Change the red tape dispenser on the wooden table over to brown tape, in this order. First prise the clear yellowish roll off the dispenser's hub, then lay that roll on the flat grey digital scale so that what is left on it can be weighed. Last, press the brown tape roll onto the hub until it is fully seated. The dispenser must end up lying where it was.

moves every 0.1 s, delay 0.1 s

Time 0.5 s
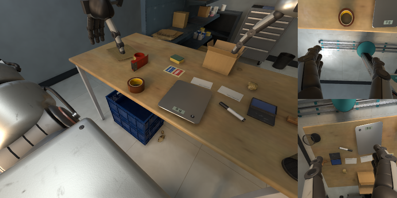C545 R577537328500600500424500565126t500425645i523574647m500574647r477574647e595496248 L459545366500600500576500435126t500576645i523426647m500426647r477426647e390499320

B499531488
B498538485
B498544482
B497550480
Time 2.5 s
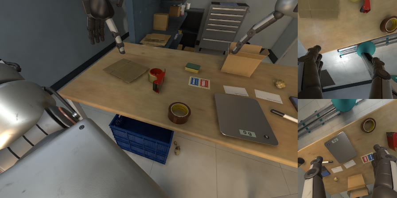C545 R577537328500600500424500565126t500425645i523574647m500574647r477574647e598496248 L460546366500600500576500435126t500576645i523426647m500426647r477426647e393499319

B490524489
B493517492
B496510495
hold
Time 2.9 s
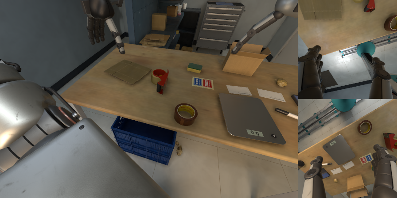C545 R577537328500600500424500565126t500425645i523574647m500574647r477574647e596496248 L460546366500600500576500435126t500576645i523426647m500426647r477426647e392499320

hold
hold
hold
hold
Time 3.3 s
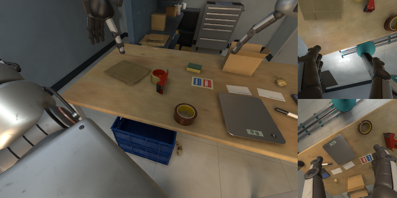C545 R577537328500600500424500565126t500425645i523574647m500574647r477574647e595496248 L460546366500600500576500435126t500576645i523426647m500426647r477426647e390499321

hold
hold
hold
L508505506t500497500i500503500m500503500r500503500
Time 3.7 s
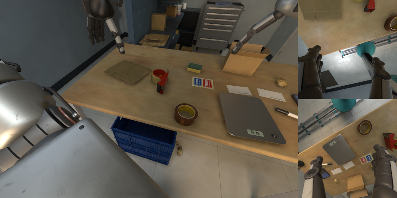C545 R577537328500600500424500565126t500425645i523574647m500574647r477574647e595496248 L460546366500600500576500435126t500576645i523426647m500426647r477426647e391499320

L515510512t500491500i500509500m500509500r500509500
L520514517500499500500t500488500i500512500m500512500r500512500
L524516520500498500500t500489500i500511500m500511500r500511500
L528518523500496500500t500492500i500511500m500511500r500511500
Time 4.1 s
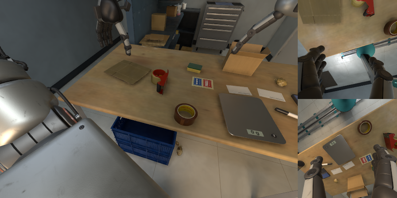C545 R577537328500600500424500565126t500425645i523574647m500574647r477574647e595496248 L465550371500600500576500435115t500568645i523435647m500435647r477435647e396497325

L531520524501494499500t500493500i500511500m500511500r500511500
L533521526501493499500t500494500i500511500m500511500r500511500
L533522527501492499500t500494500i500511500m500511500r500511500
L533522527501492499500t500493499i500511500m500511500r500511500
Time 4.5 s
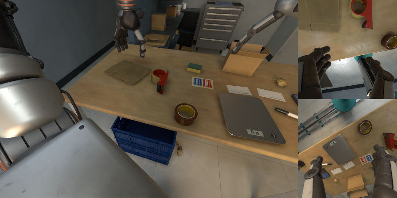C545 R577537328500600500424500565126t500425645i523574647m500574647r477574647e595496248 L480560383499600499582500443091t500558646i523450647m500450647r477450647e410494335

L534522527501492500500t500492499i500511500m500511500r500511500e537505523
L534522527501491500500t500491500i500510500m500510500r500510500e535511524
L533522527501491499500t500490500i500505500m500505500r500505500e533517524
L533523527501492499500t500490500i500504500m500504500r500504500e532521524
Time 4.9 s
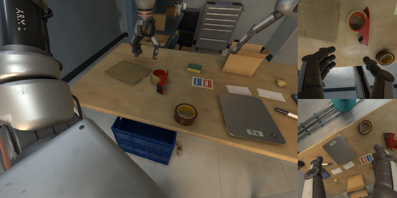C545 R577537328500600500424500565126t500425645i523574647m500574647r477574647e595496248 L493568393499600499588501453072t500551645i523461647m500461647r477461647e427496345

L532524526501492499500t500490500e531525524
L532525526501492499500t500498500i500503500m500503500r500503500e534523520
L531525526501492499500t500485497i500510498m500510498r500510498e538520515
L529525523501493499500t500496500i500500499m500500499r500500499e536520513
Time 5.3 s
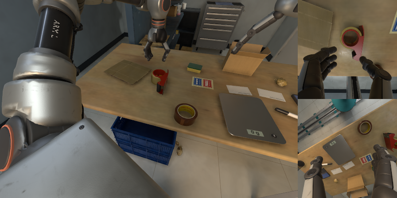C545 R577537328500600500424500565126t500425645i523574647m500574647r477574647e595496248 L509580406499600499594500465058t500541645i523465647m500465647r477465647e443506355

L525525520501495499500t500489498i500503499m500503499r500503499
L517526514t500502501i500495501m500495501r500495501
L509525507501499500500i500497501m500497501r500497501
L503521503
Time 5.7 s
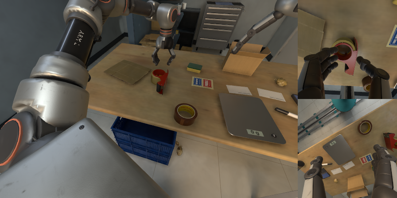C545 R577537328500600500424500565126t500425645i523574647m500574647r477574647e595496248 L518592414500600499596500471049t500534645i523467646m500467646r477467646e457515360

L501516500t500502500
L500509500
hold
hold
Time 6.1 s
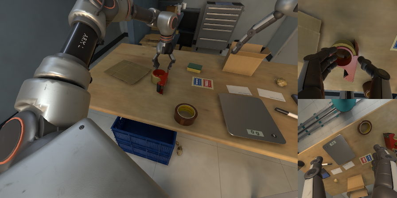C545 R577537328500600500424500565126t500425645i523574647m500574647r477574647e595496248 L519598414500600500596500471053t500536645i523466647m500466647r477466647e458518361

hold
L503501495
L506503491
L509505489
L509507488500501500500
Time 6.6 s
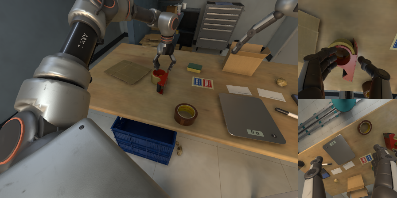C545 R577537328500600500424500565126t500425645i523574647m500574647r477574647e595496248 L520598413500600500596500471053t500537645i523466647m500466647r477466647e459518361

L507512490
L505516494t500497500i500503500m500503500r500503500
L502518497t500495500i500505500m500505500r500505500
L500516499i500505500m500505500r500505500
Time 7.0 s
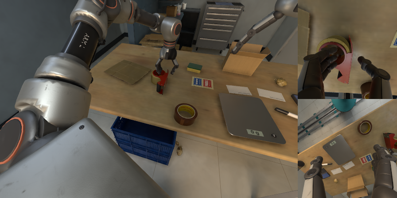C545 R577537328500600500424500565126t500425645i523574647m500574647r477574647e595496248 L523602409500600500596501470053t500537645i523466647m500466647r477466647e460518361

L500513500t500495500i500505500m500505500r500505500
L500509500t500495500i500505500m500505500r500505500
L500505500t500495500i500506500m500505500r500505500
Lt500495500i500505500m500505500r500505500
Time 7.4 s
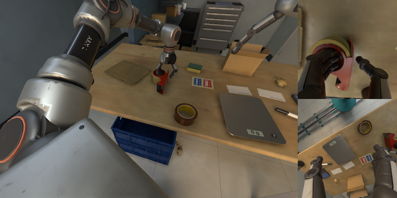C545 R577537328500600500424500565126t500425645i523574647m500574647r477574647e595496248 L524609408500600500596500471043t500532645i523471647m500471647r477471647e461521362

Lt500495500i500506500m500505500r500506500
Lt500495500i500506500m500505500r500506500
Lt500499500i500506500m500505500r500506500
L499501501i500506500m500505500r500507500
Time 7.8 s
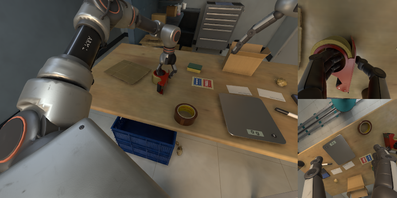C545 R577537328500600500424500565126t500425645i523574647m500574647r477574647e595496248 L524610408500600500596500471032t500527645i523476647m500477647r477475647e461521362

L498501501i500507499m500505500r500507499
L498501501i500508499m500505500r500508499
L498501501m500506500r500508499
L497501501t500498499i500507499m500506500r500508499
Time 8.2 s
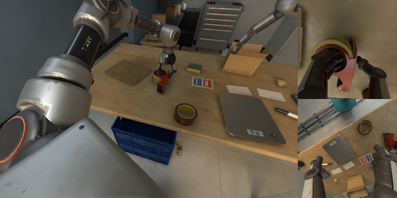C545 R577537328500600500424500565126t500425645i523574647m500574647r477574647e595496248 L523610408500600500596500470028t500529645i523479648m500483647r477479648e460521362

L497501501t500498499i500508499m500506500r500508499
L496501501t500498499m500506500r500508499
L496501501t500498499i500507499m500506500r500508499
L497501501t500499500i500508499m500506500r500508499
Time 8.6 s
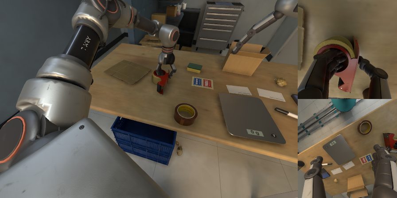C545 R577537328500600500424500565126t500425645i523574647m500574647r477574647e595496248 L522610409500600500596500471025t500533646i523484648m500490647r477484648e459521362

L497501501r500509499
L497501501t500499500i500508499r500509499
L498501501500501500500t500498499i500508498r500509498
Lt500492498i500506497m500504498r500507497
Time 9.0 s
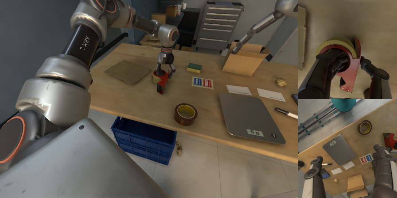C545 R577537328500600500424500565126t500425645i523574647m500574647r477574647e595496248 L521609409500600500596500471024t500537646i523488648m500496647r477488648e458521362

Lt500474493i500513494m500512494r500514493
Lt500460485i500520490m500518490r500521489
Lt500457481i500522488m500517490r500523487
Lt500458482i500523488m500515491
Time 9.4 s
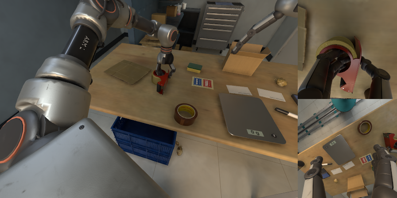C545 R577537328500600500424500565126t500425645i523574647m500574647r477574647e595496248 L520610409500600500595500470018t500537645i523490647m500502644r477491647e458521362

hold
Lt500459483
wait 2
R497507508501499502500t500505500i500495500m500495500r500495500 L499488496
R495514515503498505500 L497477493499499498500
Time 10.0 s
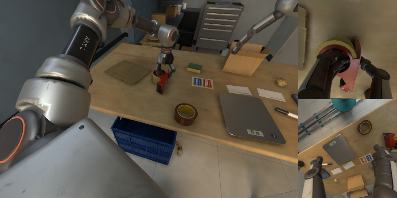C545 R577537328500600501424499565126t500425645i523573647m500573647r477573647e595496248 L520609409499600500595501470016t500535644i523490647m500502644r477491647e458521362

R495517518505496509500i500496500m500496500r500496500 L496472492496495492500
R495517518508493513500t500503500i500496500m500496500r500496500 L496472492492490487500
R495516517511492516500t500503500 L496475494488488484500
R497516517512492518500t500502500i500501500m500501500r500501500 L496480496485487482500
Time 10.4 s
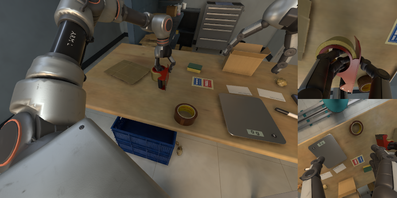C545 R574545337484598509420481558118t500431645i523567647m500567647r477567647e599503251 L519598405514599493597485480016t500535644i523490647m500502644r477491647e449517361

R497517517513491519500t500510502i500496501m500496501r500496501 L496482496484487481500
R496518517515491519500t500500499i500499500m500499500r500499500 L497483496483487481500
R496517517516492519500t500509502i500495501m500495501r500495501 L497483495482487482500
R496517517516492519500t500524502i500488502m500488502r500488502 L497483494481488483500e474517499
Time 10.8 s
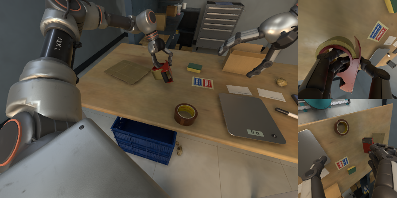C545 R572552344455586524424449540111t500435646i523564648m500564648r477564648e611517250 L518590403544587476590456507016t500535644i523490647m500501644r477491647e433523361

R495518517516492518500t500502500i500499500m500499500r500499500 L499484494480489483500r500525487e480512498
R494518517517493518500t500491497i500504498m500504498r500504498 L500485495479490484500e484511498
R493517517518494518500t500486497i500507498m500507498r500507498 L500485494479491484500e486509498
R493517518518495517500t500491498 L501485494478492484500e489507498
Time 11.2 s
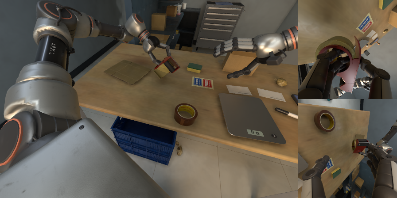C545 R568559353431563536438423516105t500439646i523562647m500562647r477562647e619536250 L518582400568563462573443536016t500535644i523490647m500501644r477490647e423529361

R491517517519495517500 L503485493477493485500e494508500
R489516517519496517500 L504486492477494486500e497507501
R487515518519497517500 L505487492477495486500e500504501
R485513518519498516500 L507488492478496486500e504502502
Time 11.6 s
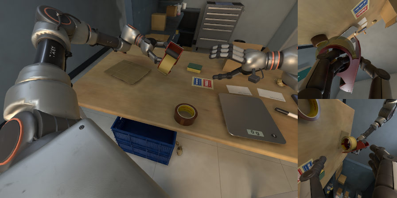C545 R565565360417536543456410491113t500434645i523565647m500565647r477565647e619559253 L520576397582535454558444560016t500535644i523490647m500501644r477490647e420532361

R480510518518499515500 L508487492481498488500e506500502
R474507518516500513500 L509486491484499491500e504502502
R472504516510500509500 L509486490489499494500e500500500
R474502513504500504500 L508487491495499497500e498498499
